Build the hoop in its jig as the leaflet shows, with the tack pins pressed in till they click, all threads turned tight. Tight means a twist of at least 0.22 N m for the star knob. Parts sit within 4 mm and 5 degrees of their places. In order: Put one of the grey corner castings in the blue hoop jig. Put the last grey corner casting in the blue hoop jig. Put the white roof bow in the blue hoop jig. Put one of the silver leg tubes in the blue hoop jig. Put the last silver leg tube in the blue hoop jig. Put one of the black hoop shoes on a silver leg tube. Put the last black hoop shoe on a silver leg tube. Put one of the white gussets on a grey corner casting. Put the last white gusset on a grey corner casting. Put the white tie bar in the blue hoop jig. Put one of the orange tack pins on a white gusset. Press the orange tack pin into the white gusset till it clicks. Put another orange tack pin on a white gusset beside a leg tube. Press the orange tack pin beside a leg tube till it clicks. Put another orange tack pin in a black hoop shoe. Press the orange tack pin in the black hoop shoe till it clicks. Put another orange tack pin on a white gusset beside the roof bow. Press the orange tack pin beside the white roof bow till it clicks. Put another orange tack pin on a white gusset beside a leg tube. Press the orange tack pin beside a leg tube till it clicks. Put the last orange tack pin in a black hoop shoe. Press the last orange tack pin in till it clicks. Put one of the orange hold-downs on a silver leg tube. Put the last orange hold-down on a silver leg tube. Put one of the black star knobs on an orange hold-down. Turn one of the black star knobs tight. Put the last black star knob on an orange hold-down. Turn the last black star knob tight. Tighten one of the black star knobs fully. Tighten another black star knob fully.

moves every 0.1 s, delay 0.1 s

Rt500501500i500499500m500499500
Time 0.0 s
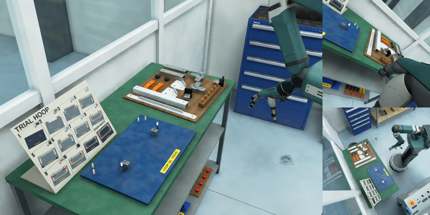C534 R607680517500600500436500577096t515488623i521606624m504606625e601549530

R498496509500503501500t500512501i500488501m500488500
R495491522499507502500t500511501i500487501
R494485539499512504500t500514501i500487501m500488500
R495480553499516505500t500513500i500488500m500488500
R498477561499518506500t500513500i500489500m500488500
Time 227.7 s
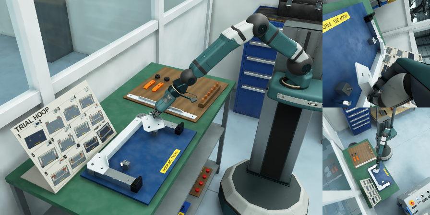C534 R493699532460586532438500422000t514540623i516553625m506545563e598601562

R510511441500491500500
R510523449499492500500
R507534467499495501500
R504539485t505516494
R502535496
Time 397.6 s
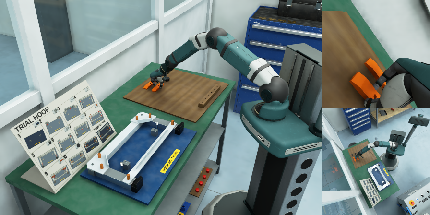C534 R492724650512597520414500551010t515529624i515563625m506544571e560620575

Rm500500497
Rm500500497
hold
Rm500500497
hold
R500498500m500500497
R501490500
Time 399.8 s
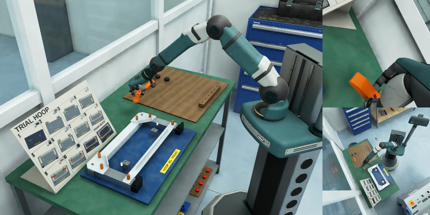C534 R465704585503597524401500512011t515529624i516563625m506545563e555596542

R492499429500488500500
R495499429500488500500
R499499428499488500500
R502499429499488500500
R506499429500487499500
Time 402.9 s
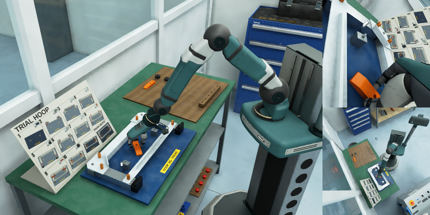C534 R471722510495598519404501471011t516528625i515564625m507545563e549596514

R500499502490515498500
R500499502489515499500
R500499502489516499500t500511497
R500499502489516500500
R501499503489516501500
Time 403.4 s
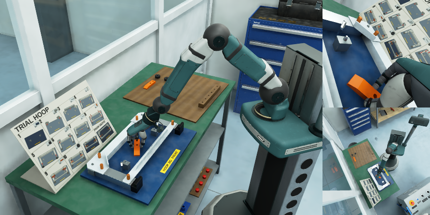C534 R471722510501600500400501498011t515528624i515564626m506545563e549596515

R501499503489515501500
R501499502489515502500
R501500502489515503500
R502500502489515503500
R503500502489515503500
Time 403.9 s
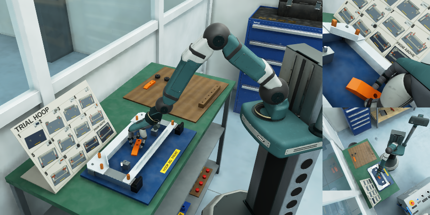C534 R472722510495598481403500525011t514528624i515564626m506545563e549596517

R502500502489515504500
R502500502489514506500t503511497i501489497
R503500502489514507500
R503500502488514507500
R503501501488513507500
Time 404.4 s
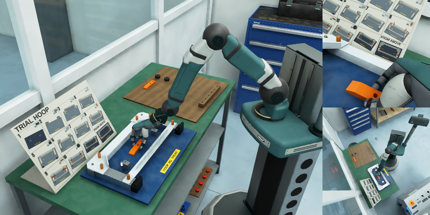C534 R472722510477590462414500552011t515528624i515564626m507545563e549597518

R503501501488512508500
R502501501488511510500
R503501501488510510500
R502502501490508508500
R502501501493506506500
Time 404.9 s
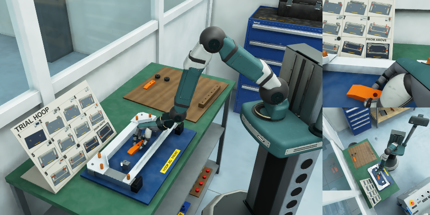C534 R473722510456575451426500567011t515528624i515564626m507545563e546601518

R501500501496503504500
hold
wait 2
Rt502517495i503483494
Rt503525491i505475490
Rt503526491
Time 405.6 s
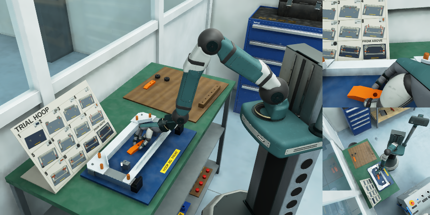C534 R473722511452572450428500569011t515528624i515564626m507545563e545602518

Ri503474490
Rt504526491i499474489
Rt506525491
R500499500
R500493500
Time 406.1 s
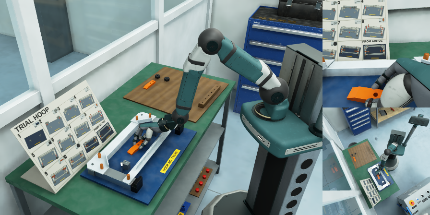C534 R473722511452572450428500569010t515529624i515563625m507545563e545602518

R500484500t505527490i505475490
R501473500
R499466497
R493465486497499498500i494474488
R486469472495498496500t509524491i491473487
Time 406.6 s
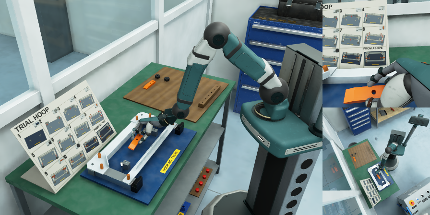C534 R472711510453572449428501569007t512531623i529561626m507545563e553592517

R481481460493497494500t512524491
R479491454493497493500t512525491i500474489
R480497451493497492500
R483498451493498492500t504527490i503475490
R487499455494498493500
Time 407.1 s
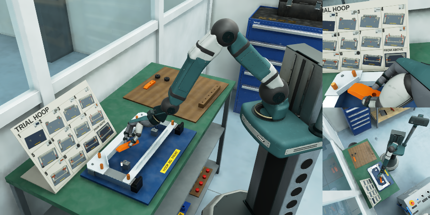C534 R463704488464571439426518564010t522529624i515563625m507545563e554591508

R490500461495498495500t498525490
R493503472497499497500
R496505482498499498500
R499504491
hold
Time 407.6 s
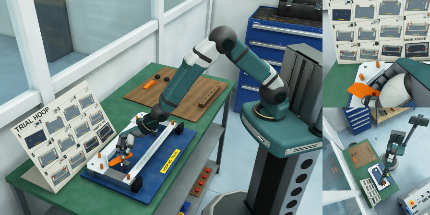C534 R460705473471569434426527562010t521530624i515564626m507545563e552594503

Rt498525491
hold
R500498500
R500495500
R500492500
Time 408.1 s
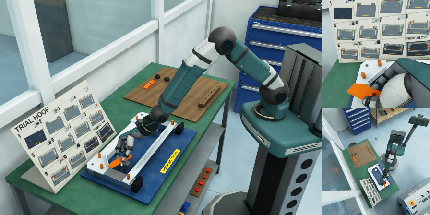C534 R460705472471569434426527561010t519530624i515564626m507545563e552595503

R501493500t499525491i505474489
hold
R500499500
hold
hold
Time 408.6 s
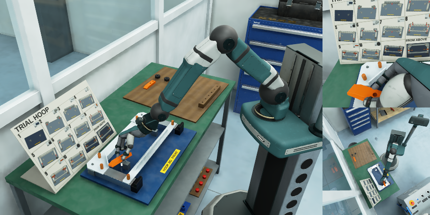C534 R460703472471569434426527561010t517529624i515564626m507545563e553594503

hold
B498500503
B491500513
B481500527
B470499541
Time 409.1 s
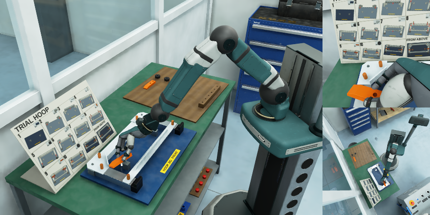C534 R461704470472569434425527560010t516529624i515564626m507545563e555594502

R503498500 B461498554
R502498499 B454497564
B449497570
R501498500500500500500 B445497573
B444496576
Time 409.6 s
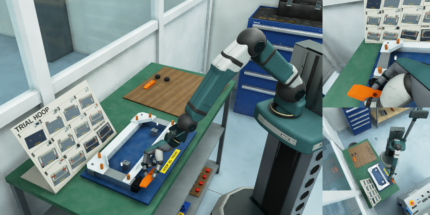C534 R494703446486569429414527544010t516529624i515564626m507545563e579594496

B445496577
B449496571
Rt501525491 B453497563
B461498553
R499500500 B469498541
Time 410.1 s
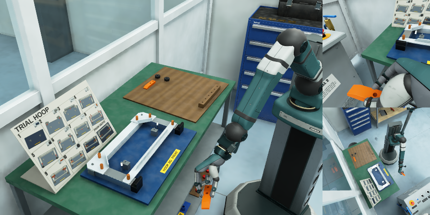C534 R548703425506569428406527518010t516529624i515564626m507545563e617594497

B479499529
R498501500 B489499514
R498500501
hold
hold
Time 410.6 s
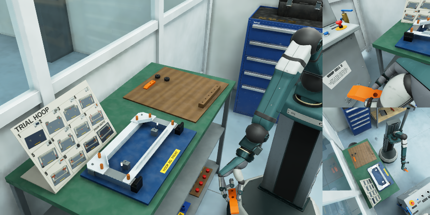C534 R561703423511569429405527512010t515529624i515564626m507545563e623594499

hold
hold
hold
hold
hold
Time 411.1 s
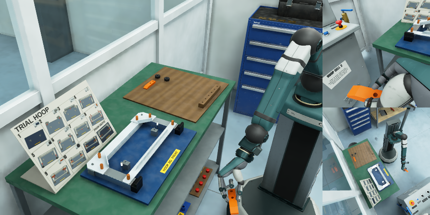C534 R561703422511569429405527512010t515529624i515564626m507545563e623594499

hold
B500500500
B506500500
B519500500
B535500502
B547500505
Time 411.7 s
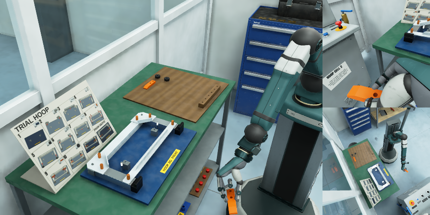C534 R559703421510569429405527512010t515529624i515564626m507545563e621594497

B552501505
B548501504
B537501502
B521501501
hold
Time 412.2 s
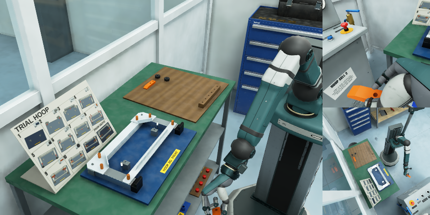C534 R544704401511570429405527512010t515529624i515564626m507545563e606594478

hold
hold
hold
hold
hold
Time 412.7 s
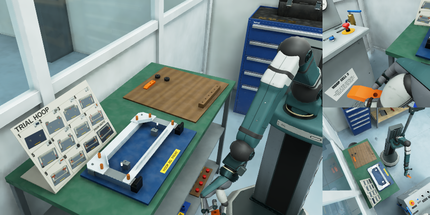C534 R543704400511569429404527511010t515529624i515564626m507545563e605594477

hold
hold
hold
R498499501 B500500500
R490499505500501501500t504526491
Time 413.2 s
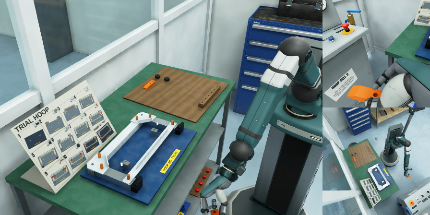C534 R543703400511569429404527512010t515529624i515564626m507545563e605594477

R479500510500502502500
R468501515500504502500
R461501519501505502500
R459500522501505503500
R459500524501505504500
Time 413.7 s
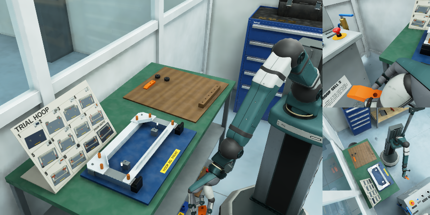C534 R531704405506570429404525517010t515529624i515563626m507545563e600596479

R459500526501505504500
R459501527501505503500
R461501528501505503500
R462500530501505503500
R462500531502505503500
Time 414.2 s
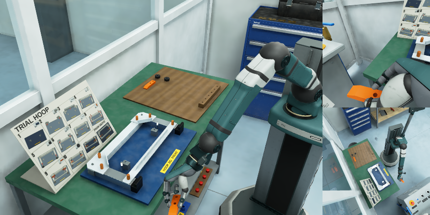C534 R508705419495572430405518526010t515529624i515563625m507545563e590602485

R463500532502505503500
R464501533502505503500
R465500533501505503500
R466500535501505503500
R467500536502505503500
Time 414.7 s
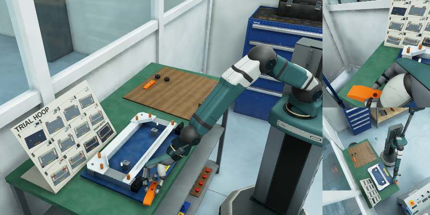C534 R488705435485573433407513535010t515529624i515563625m507545563e583607491

R469501537502505503500
R470500537502505503500
R471500538502505503500
R471500539502505502500
R473501540502505502500
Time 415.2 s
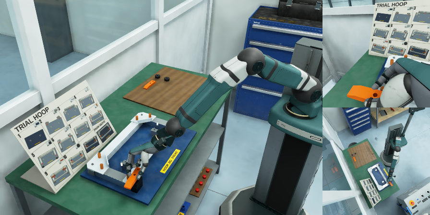C534 R473706451477574437410508542010t515529624i515563625m507545563e577612497

R474500539502504503500
R480500533502504502500
R485499525
R491499516501502501500
R495499510
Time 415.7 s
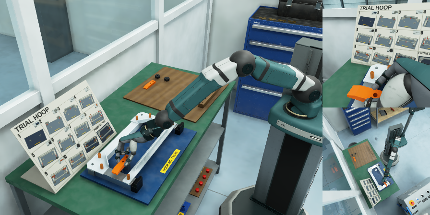C534 R460707469471576442413503549010t515529624i515563625m507545563e572617504

R498499505
hold
hold
hold
R500499501501499501500
R500500501
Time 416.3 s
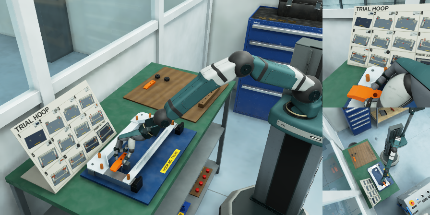C534 R459707471470576442413503549010t515529624i515563625m507545563e572618505

hold
hold
hold
R501500500
R501502500501500501500
R501504500
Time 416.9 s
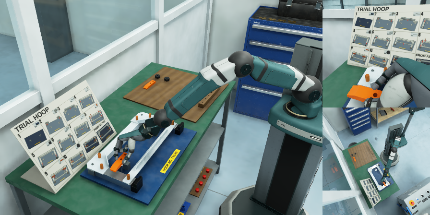C534 R459707471469576443412501548010t515529624i515563625m507545563e572618505

R501505500500500500500
R500505500500500500500
R500505500
R500505500
R500504500
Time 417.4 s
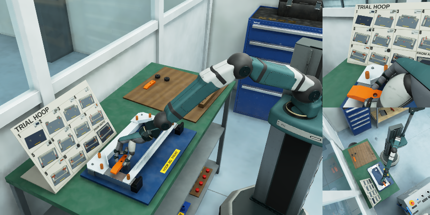C534 R459711471469576443412501548010t515529624i515563625m507545563e571620505

R500504500t505527490i504475490
R501504501
R501504501
R501505500
R500505500
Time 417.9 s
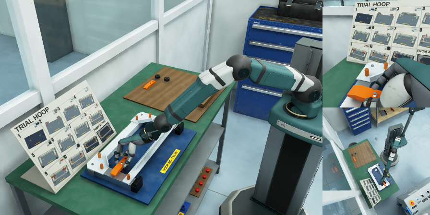C534 R459713471469576443412500548010t516529624i515563625m507545563e570622504

R500505500
R500503500
R501501500
hold
hold
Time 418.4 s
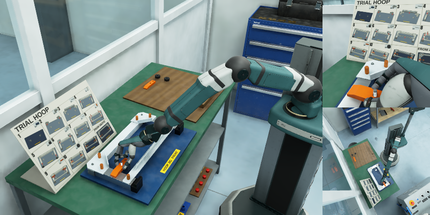C534 R459715471469576443412500548011t516529624i516564626m507545563e570623504

Rt502520493i503481493
Rt501507498i501493498
Rt500499500i500501500
Rt500497500i500503500
Rt500495500i500504500
Rt500493500i500507500m500499505
Rt499496500m500498507
Ri499503500m500498508
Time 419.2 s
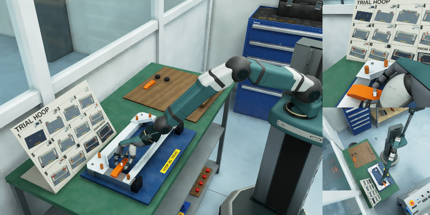C534 R459715471469576443412501548020t516522624i516570626m507544565e570623504

R500499500m500500506
R500493500i500499500m500501504
R500485500t500501500m500500502
R500475503501500500500m500501502
R500471509503499500500
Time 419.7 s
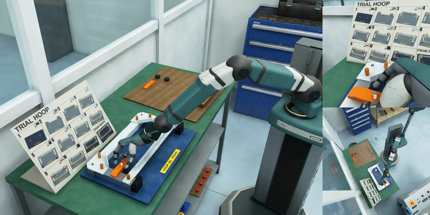C534 R459711471469576443412500548021t515522624i515572626m507543573e571619505

R501476523509497499500
R503485537514495498500
R504493544516494498500
R505499545516493497500
R506501545516493497500
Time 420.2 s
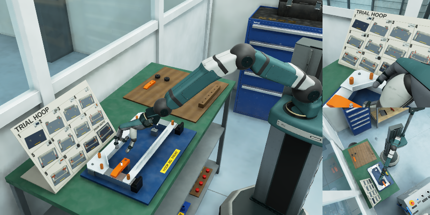C534 R460702485473585455409494542020t515522624i515571626m507544574e574612510

R508501545516492496500
R509501545516492496500
R510501544515492496500
R511502544515492495500
R512501543515491495500
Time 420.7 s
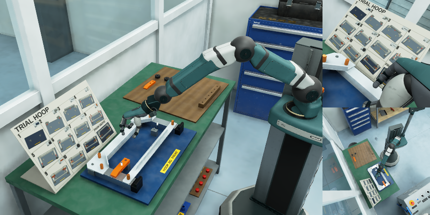C534 R465703512484597480404490524020t515522624i515571626m507544574e576608521

R514501543514491495500
R515502542514491494500
R516502542514490494500
R516502540513490494500
R515502534511491494500
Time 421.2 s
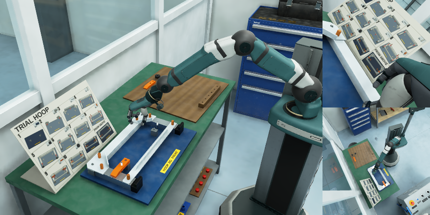C534 R472704532494600501400494507020t515522624i515571626m507544574e577605527

R512502526508493495500
R507501515
R503500507502499499500
hold
hold
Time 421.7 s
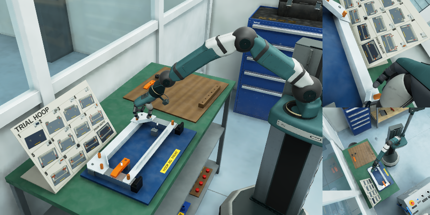C534 R477705544499599513400500496020t515522624i515571626m507544574e579604531

hold
B494500501
B483500502
B470500503
B459500504
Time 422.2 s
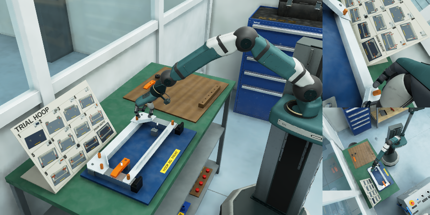C534 R479705547500599514400500496020t515522624i515571626m507544574e580604533

B449500505
B441500506
B436500506
B433500507
B433499507
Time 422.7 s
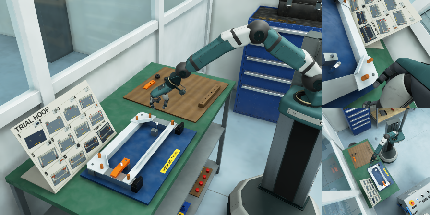C534 R499705569499599513400500494020t515522624i515571626m507544574e602604558

B435499507
B440500505
R499500499500500500500 B446500503
B455500504
B466500504
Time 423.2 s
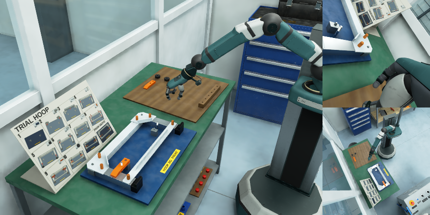C534 R517705589499599513400500492020t515522624i515571626m507544574e620604581

B479500502
hold
B504500494
B516500482
B528499469
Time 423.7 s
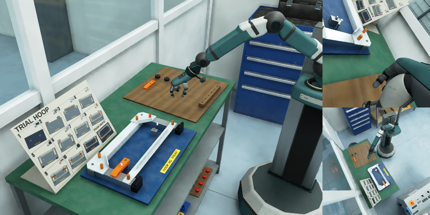C534 R519705594499599513400500494020t515522624i515571626m507544574e621604584

R499501501 B539498457
B549498448
B557497441
R500500500 B563496434
B567496429
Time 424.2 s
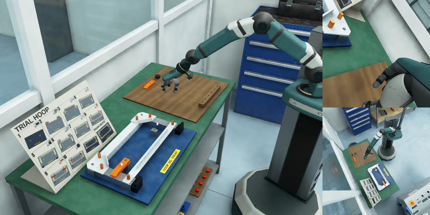C534 R506705610502599513401500513020t515522624i515571626m507544574e604604580

B568495429
B569495428
B566495431
B562496437
B556497443
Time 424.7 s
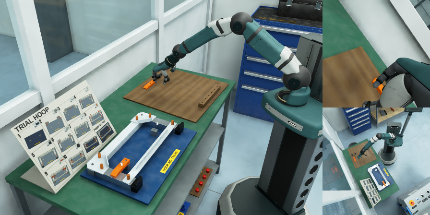C534 R494705632505599513407500536020t515522624i515571626m507544574e586604580

B548497451
R500500500 B538498460
B527499473
B515499486
R500499499
